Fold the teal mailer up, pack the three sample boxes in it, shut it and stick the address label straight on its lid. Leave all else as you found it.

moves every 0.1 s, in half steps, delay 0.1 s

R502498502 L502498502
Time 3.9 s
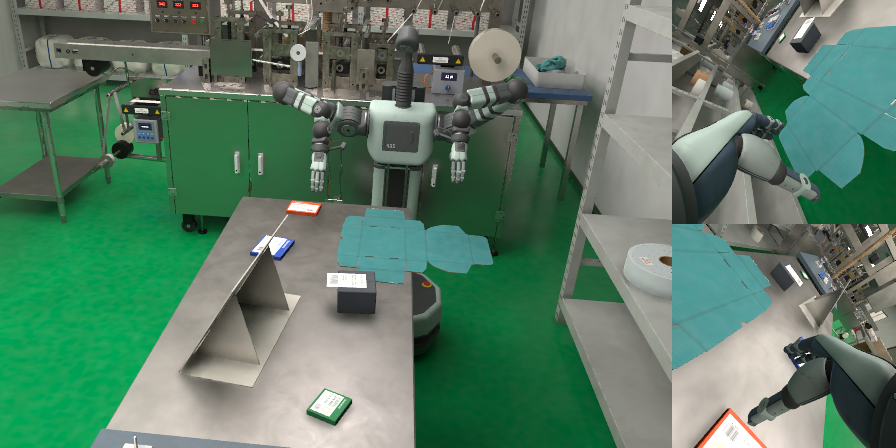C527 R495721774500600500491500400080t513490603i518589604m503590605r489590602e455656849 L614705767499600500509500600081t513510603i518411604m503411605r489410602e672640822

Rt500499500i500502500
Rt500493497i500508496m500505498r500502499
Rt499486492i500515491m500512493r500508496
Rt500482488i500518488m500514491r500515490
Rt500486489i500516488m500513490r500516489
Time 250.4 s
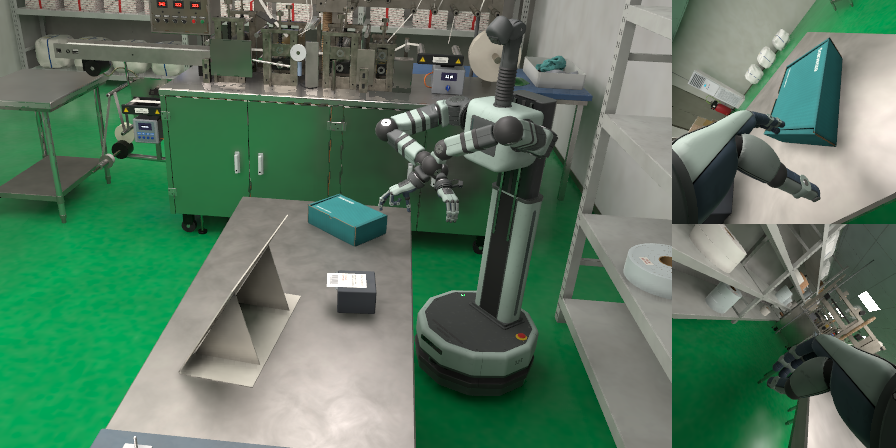C527 R615742755506593463516463408007t512529605i517550605m503549605r490550602e558689847 L561729742491600500600509504081t513510603i520411604m505410605r492466555e640645714

B500509495
B503505497
B507510493
B513519486
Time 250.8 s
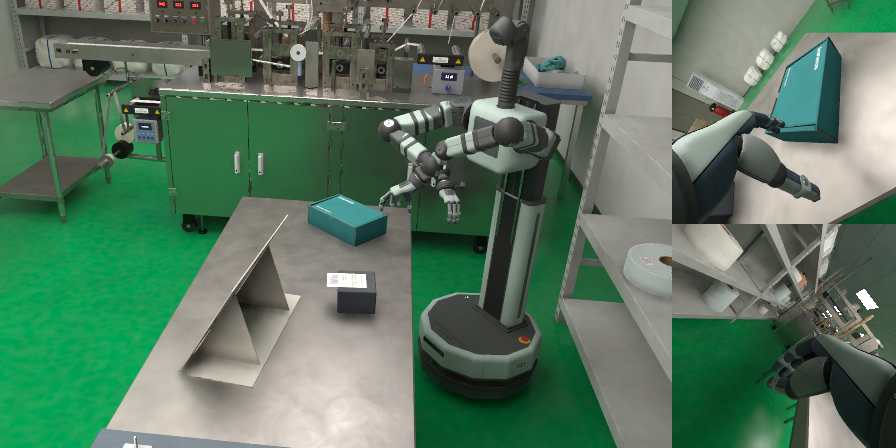C527 R615742753506593463514463408007t512529605i517550605m503549605r490550602e561689845 L561729741491600499600509502081t513510603i520411604m505410605r492466555e640644710

B520529480
B526538475
B530544470
B534549466
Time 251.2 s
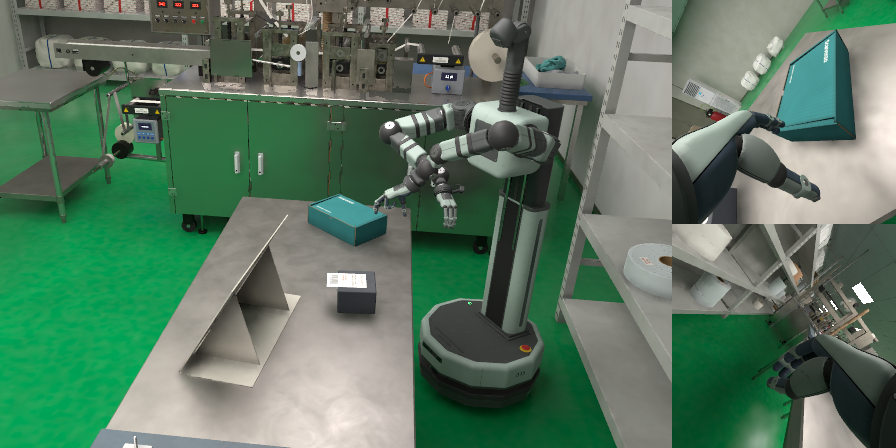C527 R609742740503593463509463408007t512529605i517550605m503549605r490550602e561689838 L555729732492600500600508496081t513510603i520411604m505410605r492466555e633645699

B536551463
B539554461
B540556460
B540556461
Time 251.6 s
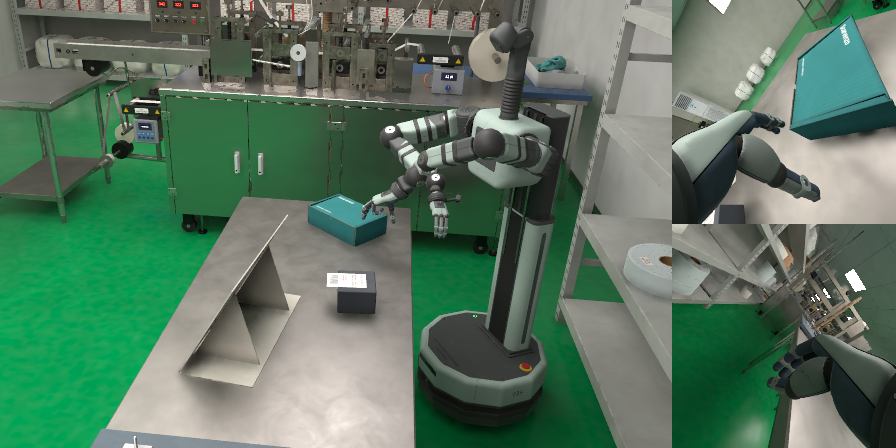C527 R598742721499593463498463407007t512529605i517550605m503549605r490550602e561689823 L543729719492600501598509485081t513510603i520411604m505410605r492466555e617645677

B538554462
B536551464
B532546468
B528541472
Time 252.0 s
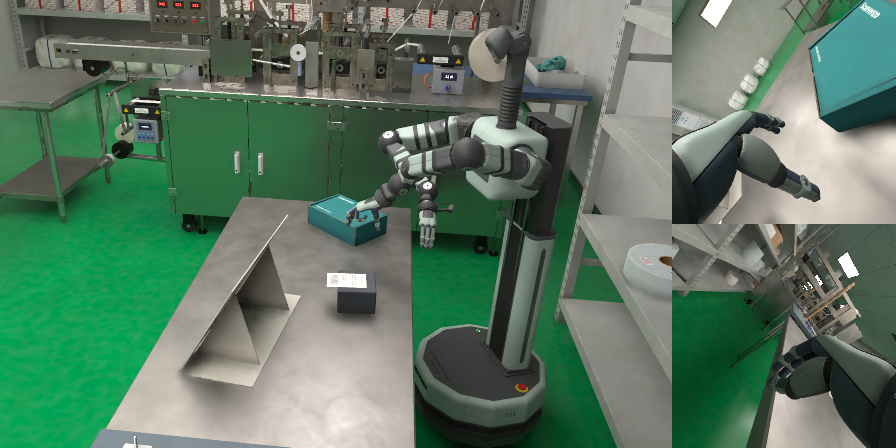C527 R585742702495593463488463408007t512529605i517550605m503549605r490550602e559689808 L530729706492600502596508474081t513510603i520411604m505410605r492466555e599645656

B523534476
B518526482
B511517488
B505508495
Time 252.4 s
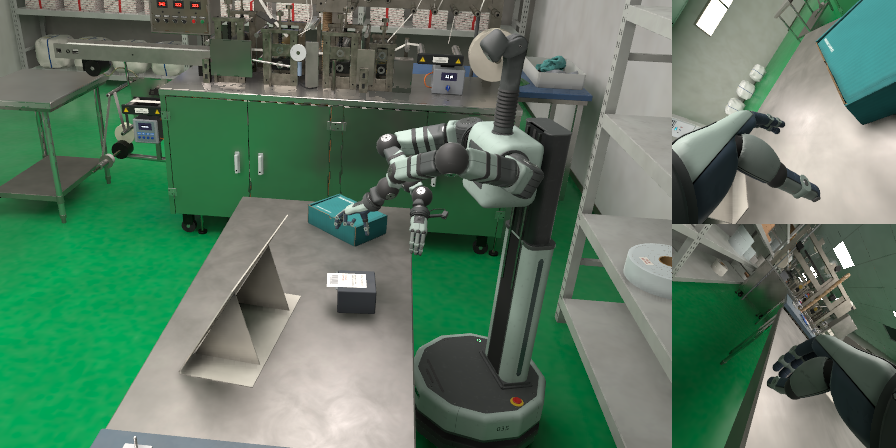C527 R576742691493593464482463409007t512529605i517550605m503549605r490550602e557689798 L521729699492600503594509468081t513510603i520411604m505410605r492466555e586644644

hold
hold
hold
hold
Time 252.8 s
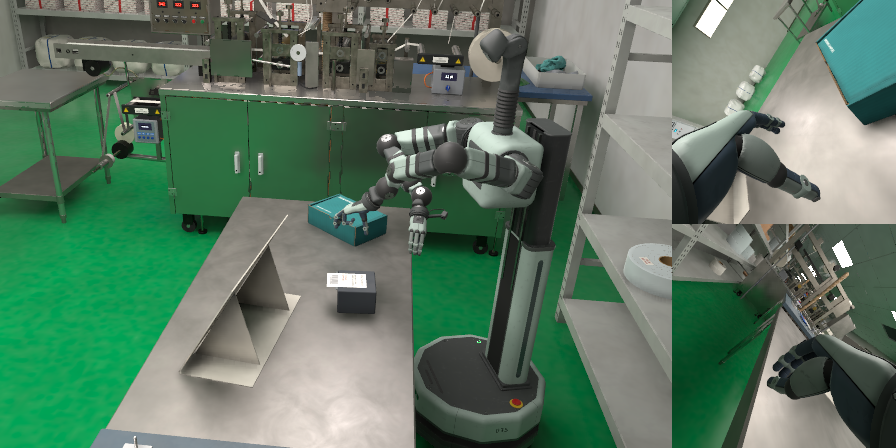C527 R576742692492593463482463409007t512529605i517550605m503549605r490550602e557689797 L521728700492600503594509467081t513510603i520411604m505410605r492466555e584644643

hold
hold
hold
hold
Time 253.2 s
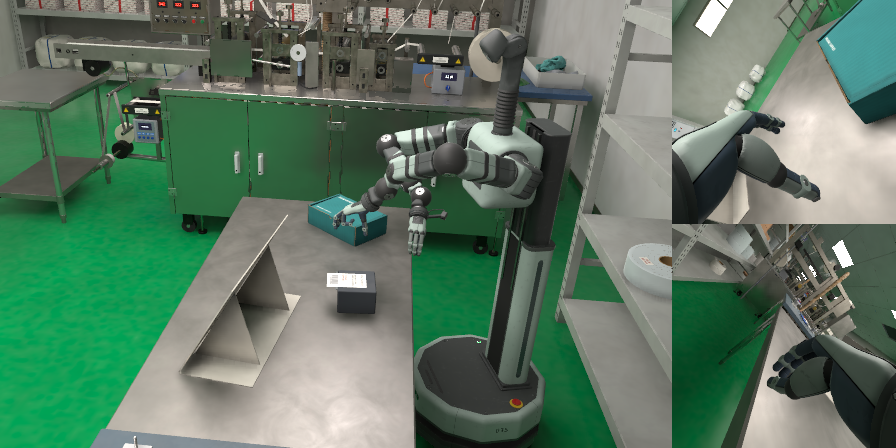C527 R575742691493593464482463409007t512529605i517550605m503549605r490550602e557689797 L521729699492600503594508468081t513510603i520411604m505410605r492466555e584645643

hold
hold
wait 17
B503506496
B509518489
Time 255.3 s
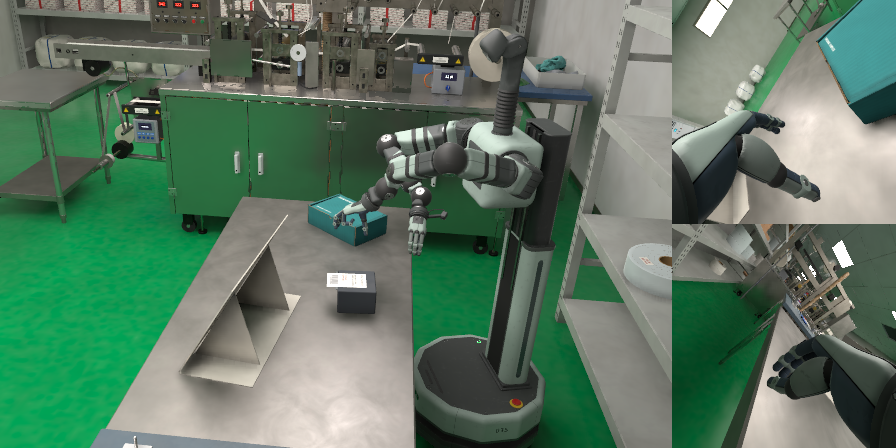C527 R576742691493593463482463409007t512529605i517550605m503549605r490550602e557689797 L521729699492600503594508468081t513510603i520411604m505410605r492466555e584644643

B516533480
B522543475
B525549472
B524546473
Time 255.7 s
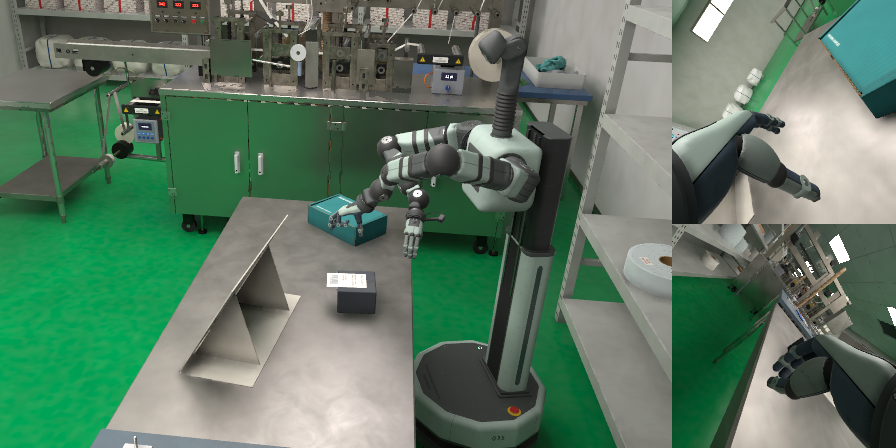C527 R570742683491593464477462410007t512529605i517550605m503549605r490550602e556689789 L516729694492600503592508463081t513510603i520411604m505410605r492466555e576645634

B519538477
B512524485
B506510493
B508499495
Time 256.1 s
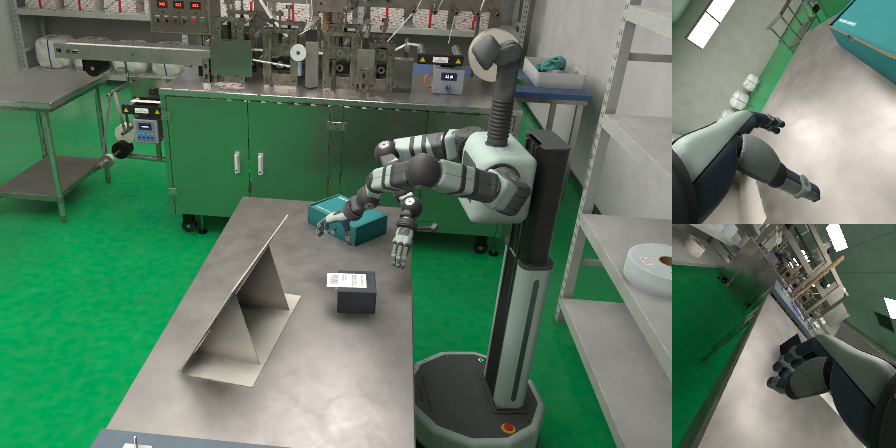C527 R560742670489593465471463412007t512529605i517550605m503549605r490550602e555689778 L507729684493600504590509457081t513510603i520411604m505410605r492466555e564644622

B518497489
B530497482
B539497477
B545496474
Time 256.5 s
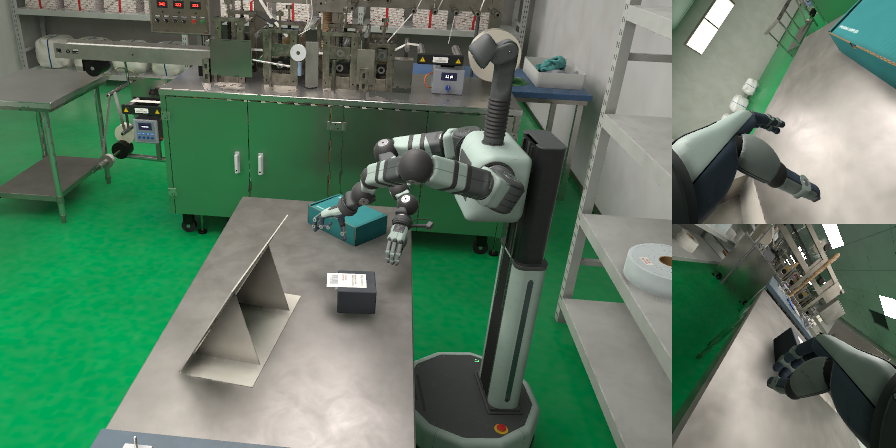C527 R554742674487593465469462413007t512529605i517550605m503549605r490550602e550689781 L501728690492600504588509454081t513510603i520411604m505410605r492466555e554645625

B546496473
B543497475
B535497480
B525498485
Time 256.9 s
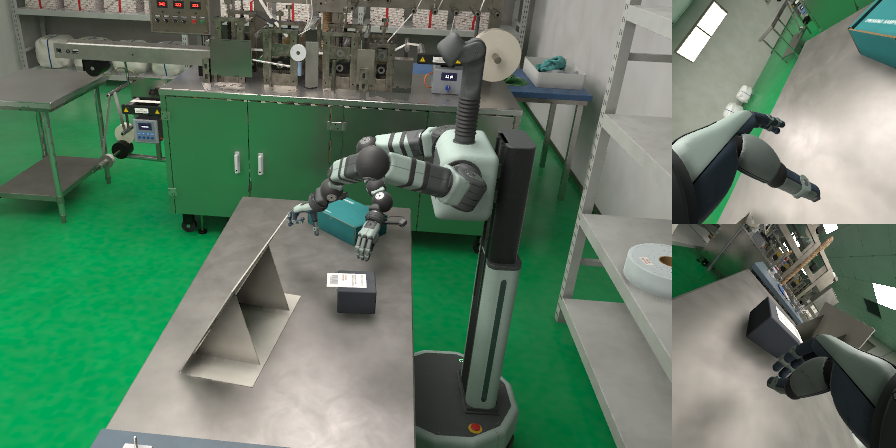C527 R531742682485593466462463415007t512529605i517550605m503549605r490550602e537689789 L480729701493600504585508447081t513510603i520411604m505410605r492466555e530645632

B512499492
L507496497
hold
hold
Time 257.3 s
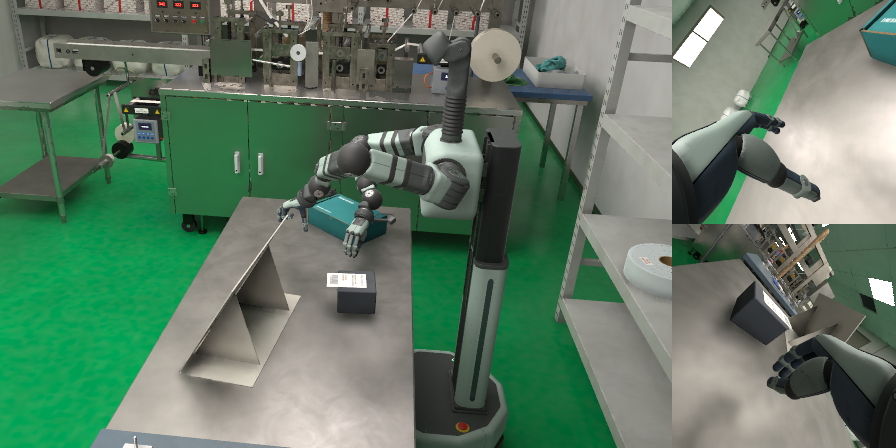C527 R524742685484593466459463417007t512529605i517550605m503549605r490550602e533689792 L473729706493600505583508445081t513510603i520411604m505410605r492466555e521644635

hold
hold
hold
hold
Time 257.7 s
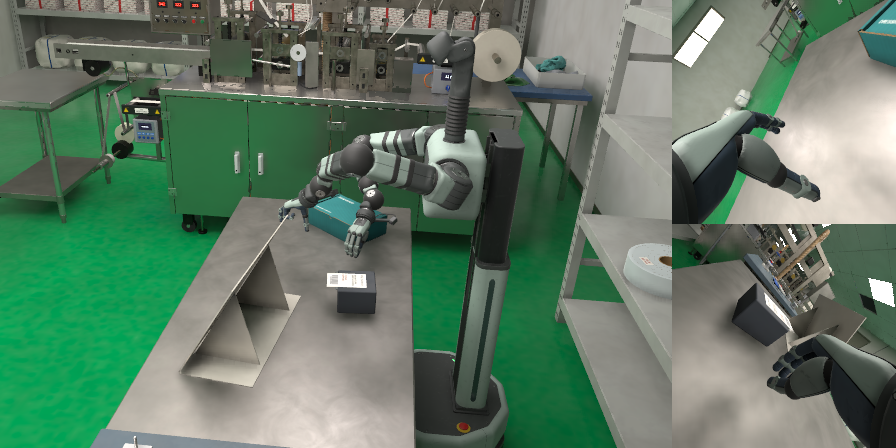C527 R525742685484593466460463416007t512529605i517550605m503549605r490550602e533689792 L474729706493600505583508445081t513510603i520411604m505410605r492466555e521645636

hold
hold
hold
hold
